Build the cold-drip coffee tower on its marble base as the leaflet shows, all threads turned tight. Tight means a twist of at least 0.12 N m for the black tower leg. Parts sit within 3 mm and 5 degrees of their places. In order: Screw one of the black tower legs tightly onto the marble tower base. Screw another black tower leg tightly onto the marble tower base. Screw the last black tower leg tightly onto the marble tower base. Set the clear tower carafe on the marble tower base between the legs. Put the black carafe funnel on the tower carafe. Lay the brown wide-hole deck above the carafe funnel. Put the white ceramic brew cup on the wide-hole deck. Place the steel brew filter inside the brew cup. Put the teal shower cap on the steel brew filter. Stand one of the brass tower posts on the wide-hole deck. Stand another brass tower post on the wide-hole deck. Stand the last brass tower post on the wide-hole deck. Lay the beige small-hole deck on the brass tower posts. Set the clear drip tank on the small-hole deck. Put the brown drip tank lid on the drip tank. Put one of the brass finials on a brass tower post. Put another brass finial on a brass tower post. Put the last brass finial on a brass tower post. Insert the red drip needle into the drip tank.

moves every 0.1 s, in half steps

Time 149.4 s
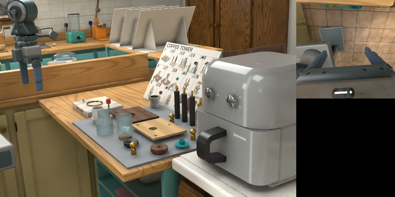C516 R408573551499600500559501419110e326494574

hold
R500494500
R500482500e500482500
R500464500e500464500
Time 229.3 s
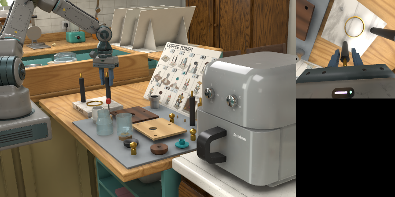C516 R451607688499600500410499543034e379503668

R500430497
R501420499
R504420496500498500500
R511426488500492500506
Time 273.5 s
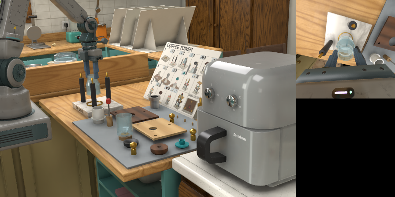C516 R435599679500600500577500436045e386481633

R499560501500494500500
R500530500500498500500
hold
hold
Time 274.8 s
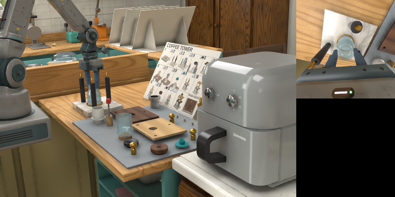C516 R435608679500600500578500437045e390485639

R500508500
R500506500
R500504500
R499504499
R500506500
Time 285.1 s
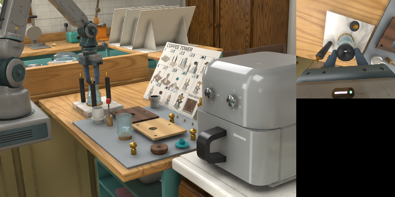C516 R435603679500600500577500436051e388483635

R501512501
R500512500
R500512500
R500510500
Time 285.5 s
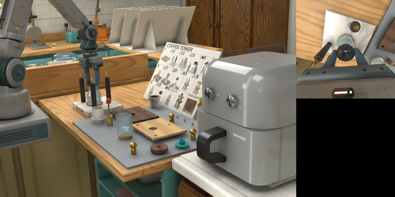C516 R435605679500600500577500436051e389483637

R500508500
hold
R500504500
R500506500
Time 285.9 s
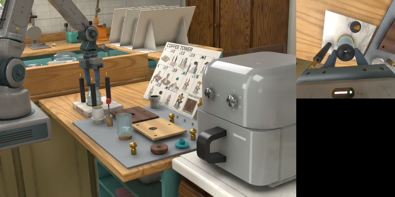C516 R435606679500600500577500436051e390484638

R500506500
R500500500
hold
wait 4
R500500500500500500513
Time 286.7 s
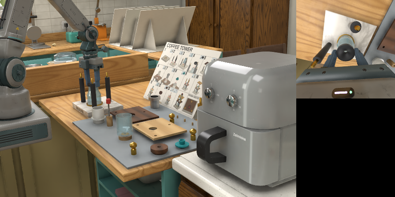C516 R435606679500600500577500436051e390484638

hold
hold
hold
hold
R500484497
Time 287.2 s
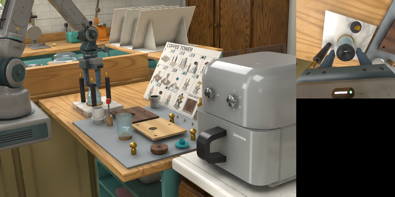C516 R435606679500600500577500436064e390484638

R500462497
R504446496500498500500
R511444491500496500516
R529456481500486500500
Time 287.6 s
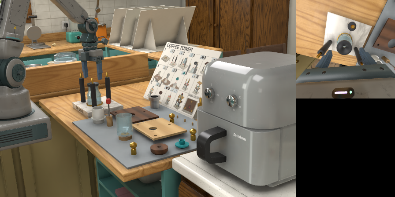C516 R437596678500600500578500438080e387481632

R549472467500474500500
R573488451499458501500
R592496436499446501500
R603514428499438499500
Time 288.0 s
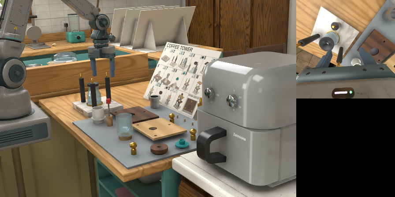C516 R452594668499600500594501465080e392481629

R605534426499436499500
R602556429499436499500
R599570435500436500500
R595576436500436500500
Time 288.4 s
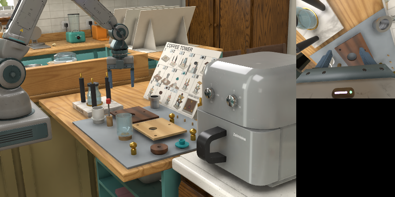C516 R472605654499600500600501509080e408487629

R592576436499436499500
R581570442499442499500
R568562452500452497500
R546552470501468499500
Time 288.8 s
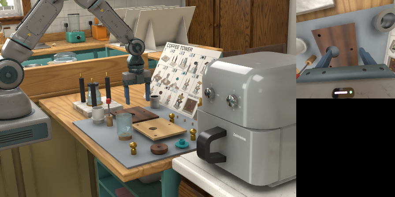C516 R488619643499600500590501544080e426497626

R525544483500482500500
R510530496
hold
hold
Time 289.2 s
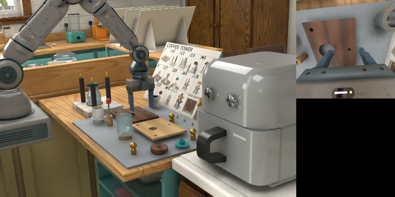C516 R490624642499600500587501549080e432501626

hold
hold
R500514497500500497500e503506508
R499528496e507512510
R497534497e514516508
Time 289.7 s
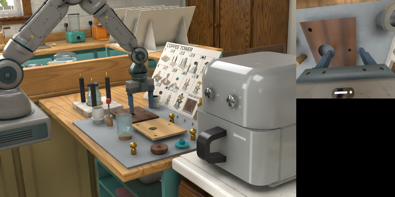C516 R490627642500600500587500549080e432502627

R499530499e514514505
R499518499
hold
hold
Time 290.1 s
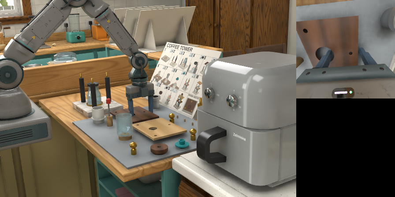C516 R489631641500600500587500549080e434504628

R500498500500500500460
R500500500500500500460
R500500500500500500460
R500500500500500500490
R500500500500500500490
R500500500500500500490
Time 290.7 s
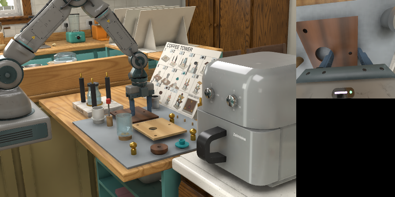C516 R489631641500600500587500549066e434504628

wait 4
R500478500
R497454503
R487426513
R476410524
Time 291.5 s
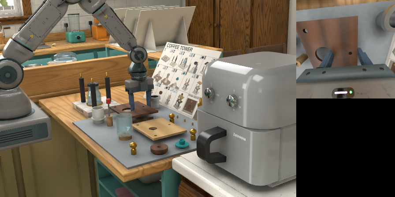C516 R488623642500600500587500549066e430500627

R467392537
R458384543
R454384547
R453394549
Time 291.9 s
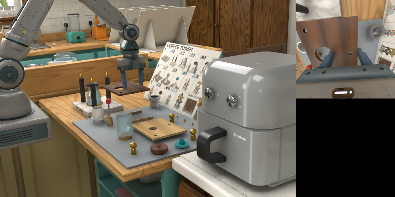C516 R481601651501600500587499549066e415489625

R449416556
R439440566
R426468582501498501500
R417486592
